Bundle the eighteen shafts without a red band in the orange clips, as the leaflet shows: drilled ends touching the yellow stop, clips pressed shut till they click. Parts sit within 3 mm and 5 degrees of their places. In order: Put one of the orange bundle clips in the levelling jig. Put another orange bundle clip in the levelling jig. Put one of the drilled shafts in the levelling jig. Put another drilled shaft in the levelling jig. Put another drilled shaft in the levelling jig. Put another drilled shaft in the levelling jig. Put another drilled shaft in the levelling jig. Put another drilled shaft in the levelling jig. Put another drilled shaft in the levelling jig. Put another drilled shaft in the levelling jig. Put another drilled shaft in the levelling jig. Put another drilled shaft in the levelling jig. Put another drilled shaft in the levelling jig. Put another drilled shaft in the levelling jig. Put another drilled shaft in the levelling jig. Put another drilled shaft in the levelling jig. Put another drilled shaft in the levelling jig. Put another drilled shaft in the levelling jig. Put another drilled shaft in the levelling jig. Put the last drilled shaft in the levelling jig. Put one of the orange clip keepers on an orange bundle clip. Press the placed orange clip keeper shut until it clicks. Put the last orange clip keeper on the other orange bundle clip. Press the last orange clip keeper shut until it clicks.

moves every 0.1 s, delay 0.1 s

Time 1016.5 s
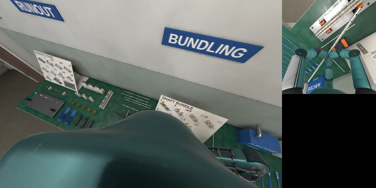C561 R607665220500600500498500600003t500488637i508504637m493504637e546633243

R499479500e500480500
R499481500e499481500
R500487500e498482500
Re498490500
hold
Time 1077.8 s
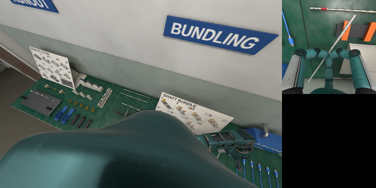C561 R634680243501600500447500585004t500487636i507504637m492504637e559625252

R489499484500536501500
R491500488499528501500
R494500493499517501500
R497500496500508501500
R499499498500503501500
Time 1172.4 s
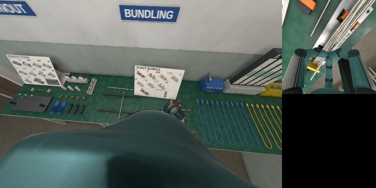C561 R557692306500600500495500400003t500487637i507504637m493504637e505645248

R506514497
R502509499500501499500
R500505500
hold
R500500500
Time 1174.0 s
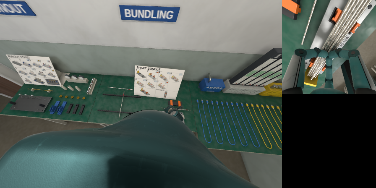C561 R557701305500600500489500401003t500487637i507504637m493504637e503645247

hold
hold
R498499500t500503498i497498496m502499497
R499499500t500494501i507504499m493504499
R499497500t500485501i517510499m483510499
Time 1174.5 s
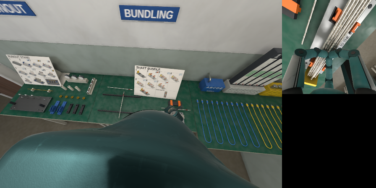C561 R557701305500600500489500401005t500486636i507504637m492505636e503645247

R500495501t500482501i520511500m481511501
R504494503500501500500m485508501
R509493508500503500500t500494499
R518494517500507500500
R528496526500511500500
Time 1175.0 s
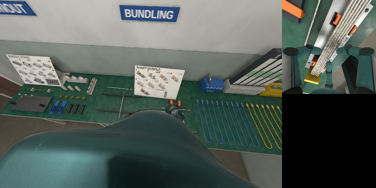C561 R561698309500600500484500401046t500469637i527515637m473516637e508645250

R537498534500515500500
R544499538500517500500
R546500540500518499500
R546501539501518499500
R541505534501515499500
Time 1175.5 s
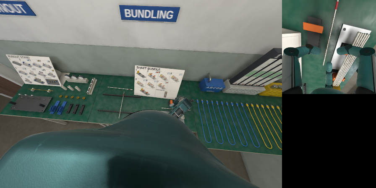C561 R584698329499600500455499411047t500468637i527516637m473516637e527639269

R535509527501513499500
R524511518500509499500
R513512510500505499500
R505511504
R501507501
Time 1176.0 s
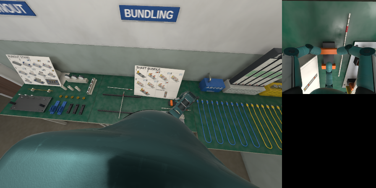C561 R595704338500600499442499418047t500468637i527516637m473516637e538631280

R500503500
R500501500
hold
hold
R499507500
R498513500
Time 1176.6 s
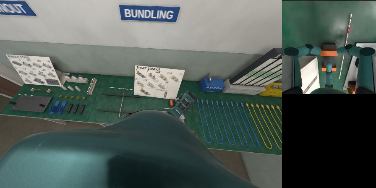C561 R595706338500600500442500418047t500468637i527516637m473516637e539631280

R498513500
R499511500501500500500
R499509500
R500506500
R500503500
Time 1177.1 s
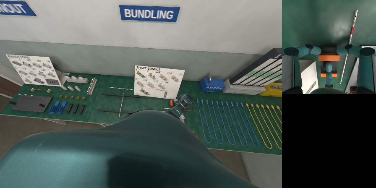C561 R595711338500600501442500418046t500468637i527516637m473516636e540630281

R500503499
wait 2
Rt500502500i497498500m501499502
Rt500504500i495497500m503498502
Ri499500500
R500503500t500501499m504498501
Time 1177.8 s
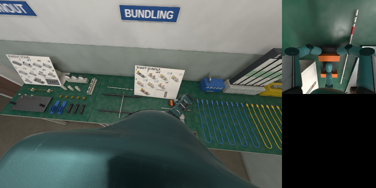C561 R595711338500600501442501418044t500470637i527516638m475515636e540629281

Ri502501500m504498501
Rt500501499m504498501
Rm503498501
Rm503498501
Rm503498501
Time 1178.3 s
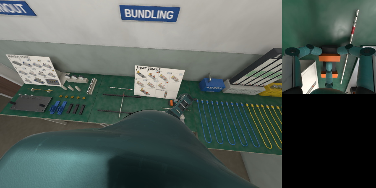C561 R595711338500600501442501418041t500470636i528516638m480512635e540629281

hold
Rm503498501
hold
Rm503498502
Rt500503499i497498499m501500500
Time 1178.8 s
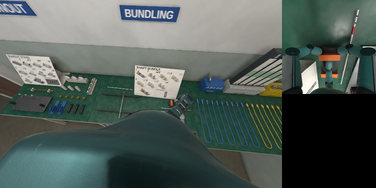C561 R595711338500600501442501418038t500470637i529517638m484510635e540629281

Rt500506498i493496497m504498498
Rt500508496i490494495m506496495
Rm506496496
R500500498m505497497
R500498498
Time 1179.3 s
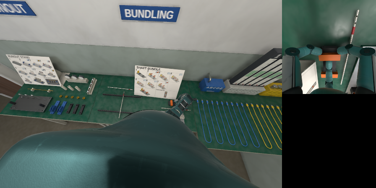C561 R595711338500600501442501418036t500471637i528516637m485509634e540630281

R500494498
R500489498
R499481494
R496477488t500505498m509494495
R492475476t500505499i497498499
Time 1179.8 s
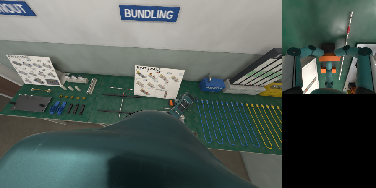C561 R594704336500600501442501418030t500475634i522513635m483510635e536633277

R488476464m510494494
R483480454m509494495
R480484449
R479492453
R481500462i497499499m509494494
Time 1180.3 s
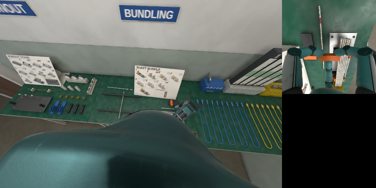C561 R585694313501600501442501418030t500476635i522513635m483510636e521642260

R487505475
R493506487i497499499m510493493
R498505495i496499499m510493493
R500504498499500500500i496500499m509493493
Ri496500499m509493493
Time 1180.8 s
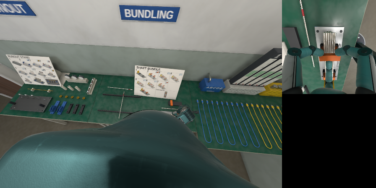C561 R581697305500600500442500418030t500476635i523513635m483510635e516644255

Ri496500499m509493493
Ri496500499m509493493
Ri496501499m509493493
R499500500i496501499m510493493
R498502501500501501500i496501499m510493493
R497503501500501502500i497501499m510493492
R498503501t500504498i497501499m510493492
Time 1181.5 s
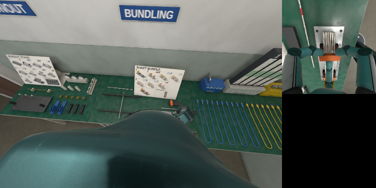C561 R581697305499600500442499419030t500476635i523513636m483510635e516644255

R499503501500501501500i497501499m510493492
R499503500i497502499m510493492
R500503500i497502500m510493492
R500504500i497502500m510493492
R500503500i497502500m510493492
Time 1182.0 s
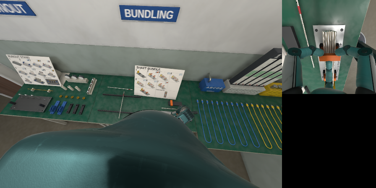C561 R580699306498600500441499419030t500476635i523513636m483510635e516644255

R500503500i496502499m510493492
R500503500i496502499m510493492
R500503500i496502499m510493492
R500503500i496502499m510493492
Ri496502499m510493492
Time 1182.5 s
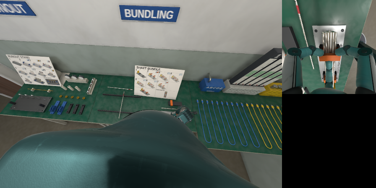C561 R580701306498600500441499419030t500476635i523513636m483510635e516644255

Ri496502500m510493492
Ri496502500m510493492
Ri496502500m510493492
Rt500503499i497501499m508494494
Rt500501500i499500500m503498499
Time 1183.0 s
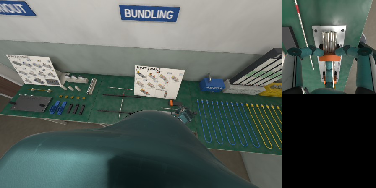C561 R580701306498600500441499419030t500476635i523513636m483510635e516644255

Rt500499500i501500500m499500500
Rt500499500i501501500
Rt500498499i502501499m499501499
Rt500497499i503502499m499501499
Rt500497500i504502500m498501500
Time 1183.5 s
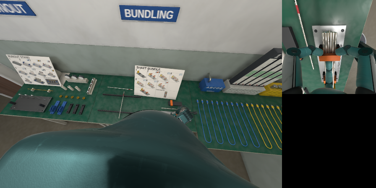C561 R580701306498600500441499419035t500473635i525514636m481511636e516644255

Rm498501500
Ri501500500m497502500
Ri499499500m496503500
Rt500500501i498499501m496502501
R501499499500499499500
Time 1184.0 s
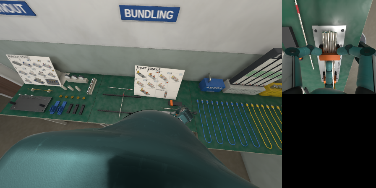C561 R580701306498600500441499419041t500471636i526515636m477513636e516644255

R501498498500499498500
R501496498500499498500
R501494499
R500492500
R499493500
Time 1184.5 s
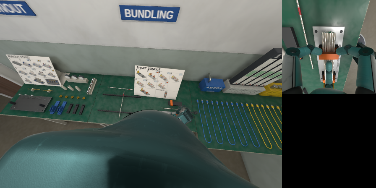C561 R581699305500600500442500418041t500471636i525515637m476514636e515644255

R495495501
R490498501
R488500501
R488502501
R492504501
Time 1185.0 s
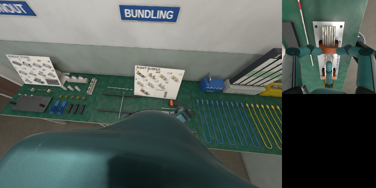C561 R576698305500600500442500418041t500471636i525515637m476514636e512644253

R498505500
R500506500
R500506500
R500507499
R499508499t500499501
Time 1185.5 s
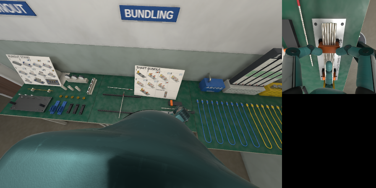C561 R576699306501600501442501418040t500472636i525514635m476514636e512645253

R499509499499500501500
R499510499
hold
R499509499i501500503
Rt500498503
Ri501501504
R499508499t500495503i504502504m497502500
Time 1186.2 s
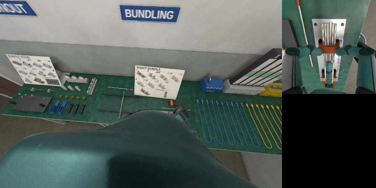C561 R576700306502600500442501418040t500472635i525514635m476514636e512645253

R499505499t500494504
R499500499i505503505
R499496500t500494504
R500493500t500495503i505503504
R500493500t500498501i504502502
